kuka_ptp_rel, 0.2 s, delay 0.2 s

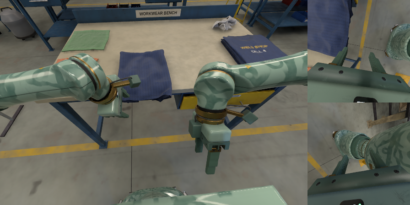R joints 102 46 -101 135 -93 98 -31, 243 -154 892, -57 3 -82, -82 5 57, 65. L joints 87 36 -79 130 97 -104 28, 438 68 900, 29 -23 -93, -95 7 -32, 65. Torso joints 238. Base. Head -6 54. Camera 183 -7 1261, 58 -6 -81, -10 -100 0

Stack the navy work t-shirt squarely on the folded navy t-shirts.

R: PTP_REL {A1 0.00, A2 0.06, A3 -0.02, A4 0.01, A5 -0.01, A6 0.00, A7 -0.05}
L: PTP_REL {A1 -5.37, A2 3.78, A3 0.69, A4 3.59, A5 -12.45, A6 4.47, A7 -3.84}
